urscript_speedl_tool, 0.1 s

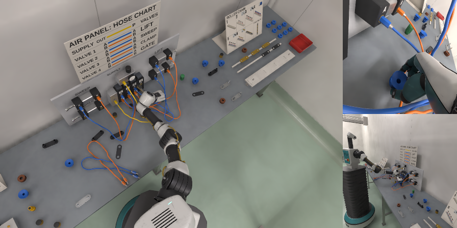R 59 1409 773, -1 100 9, 74 -5 67, 23, tips 15 19 124, 14 70 126, 7 44 64, -10 41 57, -22 41 52. Base. Camera 2301, 10 90 43, 99 -11 0

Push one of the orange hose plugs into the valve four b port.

speedl(in_tool([-0.034, 0.003, -0.008, 0.00, 0.00, 0.00]), a=5)
rq_move(235)
set_thumb([0.000, 0.000, 0.000])
set_index([0.000, 0.000, 0.000])
set_middle([0.000, 0.000, 0.000])
set_ring([0.000, 0.000, 0.000])
set_little([0.000, 0.000, 0.000])
set_base([0.000, 0.000, 0.00])
